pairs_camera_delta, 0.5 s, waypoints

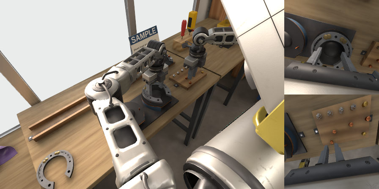R 255 -98 782, 6 69 72, 75 -50 42, 19. L 63 -25 719, 6 69 72, 75 -51 43, 62. Base. Camera 582, -6 -69 -72

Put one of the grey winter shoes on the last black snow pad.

R: position x=+0 y=+0 z=+0 | L: position x=+2 y=+13 z=+14 rotation rx=+0.2 ry=+0.2 rz=+0.3 grip=+10 | base forward=+0 left=+0 turn_left=+0.0
